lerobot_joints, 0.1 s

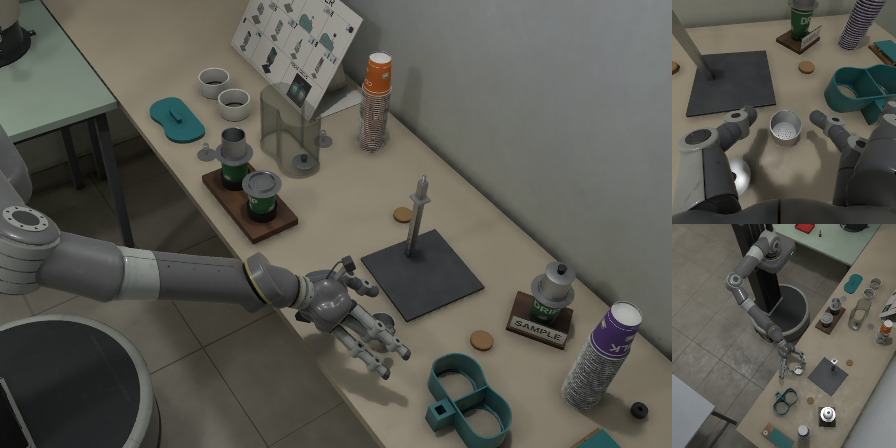R joints 94 83 57 90 16 -12 4, 612 -555 92, 79 -29 -54, -34 -94 1, 72, tips 0 -49 176, 30 125 157, 0 46 178, -30 124 157. Torso joints 789. Base. Camera 2 -1152 1217, 44 53 -73, 81 -58 6
{"j1.pos": 93.9, "j2.pos": 83.5, "j3.pos": 57.4, "j4.pos": 89.9, "j5.pos": 15.6, "j6.pos": -11.6, "j7.pos": 3.8, "grip.pos": 48, "thumb_x.pos": 0.0, "thumb_y.pos": -49.3, "thumb_z.pos": 175.6, "index_x.pos": 30.3, "index_y.pos": 124.7, "index_z.pos": 156.9, "middle_x.pos": 0.0, "middle_y.pos": 46.4, "middle_z.pos": 177.9, "ring_x.pos": -30.3, "ring_y.pos": 124.3, "ring_z.pos": 157.1, "t1.pos": 789.2, "forward.pos": 0.0, "left.pos": 0.0, "turn_left.pos": 0.0}

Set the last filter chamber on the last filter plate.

{"j1.pos": 93.8, "j2.pos": 84.2, "j3.pos": 57.6, "j4.pos": 89.0, "j5.pos": 15.1, "j6.pos": -11.5, "j7.pos": 3.6, "grip.pos": 47, "thumb_x.pos": 0.0, "thumb_y.pos": -48.8, "thumb_z.pos": 175.5, "index_x.pos": 30.3, "index_y.pos": 124.8, "index_z.pos": 156.9, "middle_x.pos": 0.0, "middle_y.pos": 46.7, "middle_z.pos": 177.9, "ring_x.pos": -30.3, "ring_y.pos": 124.1, "ring_z.pos": 157.0, "t1.pos": 789.2, "forward.pos": 0.0, "left.pos": 0.0, "turn_left.pos": 0.0}
